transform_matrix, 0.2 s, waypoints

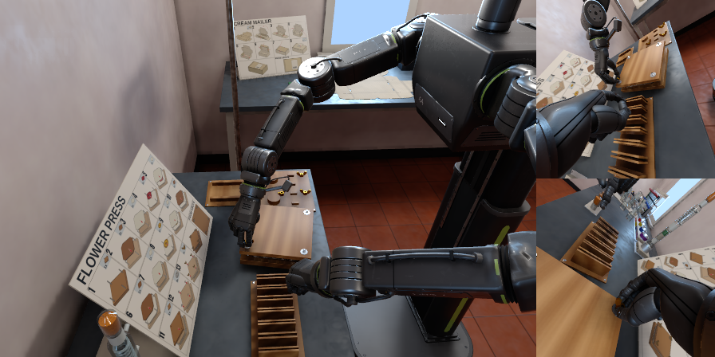R 571 115 75, 8 -1 -100, 38 93 2, 5, tips 13 30 104, 20 46 105, 5 49 106, -8 36 47, -19 35 43. L 454 310 123, 0 0 -100, -54 84 0, 0, tips 28 -66 79, 24 -93 101, 4 -33 54, -8 -32 50, -18 -31 46. Base. Camera 564 719 736, -6 -79 -61, -100 7 0
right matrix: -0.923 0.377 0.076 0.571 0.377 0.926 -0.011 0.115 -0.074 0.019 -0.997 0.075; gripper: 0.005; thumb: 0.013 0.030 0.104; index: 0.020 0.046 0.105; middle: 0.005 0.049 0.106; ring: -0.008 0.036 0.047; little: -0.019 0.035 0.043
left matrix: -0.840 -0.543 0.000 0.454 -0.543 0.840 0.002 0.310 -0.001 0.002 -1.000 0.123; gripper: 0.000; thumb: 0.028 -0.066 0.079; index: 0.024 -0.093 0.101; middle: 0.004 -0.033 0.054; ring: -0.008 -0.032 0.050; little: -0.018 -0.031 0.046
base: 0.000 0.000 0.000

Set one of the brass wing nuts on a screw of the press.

right matrix: -0.852 0.518 0.077 0.571 0.517 0.855 -0.031 0.114 -0.082 0.014 -0.997 0.071; gripper: 0.000; thumb: 0.013 0.037 0.102; index: 0.019 0.043 0.104; middle: 0.004 0.043 0.102; little: -0.018 0.035 0.043
left middle: 0.005 -0.033 0.054; ring: -0.008 -0.031 0.050; little: -0.018 -0.031 0.047
